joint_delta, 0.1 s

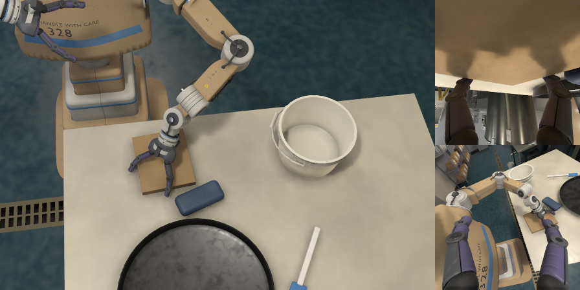R joints 120 28 -51 113 -64 28 -128, 280 18 463, 2 84 -55, 92 -23 -31, 126, tips 0 -74 146, 0 74 147. L joints 75 42 -87 99 -38 -19 -2, 520 154 21, 48 -45 -75, 69 73 0, 126, tips 0 72 146, 0 -71 147. Torso joints 349. Camera 1212 210 1529, -46 10 -88, 14 99 4

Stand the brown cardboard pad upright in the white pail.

L483562500573510495487500t500500500
